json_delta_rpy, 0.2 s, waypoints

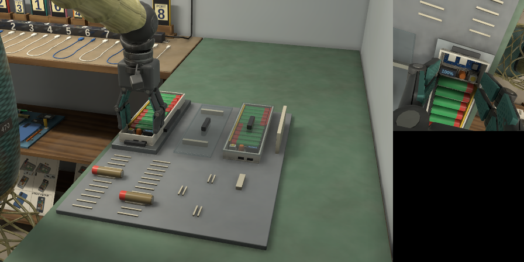R 512 75 62, 0 1 -100, -100 0 0, 70. Camera 879 -876 541, -22 87 -44, 97 25 1

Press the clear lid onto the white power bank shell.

{"arm": {"position": {"x": 0.6, "y": 0.9, "z": 2.9}, "grip": 0.70}}
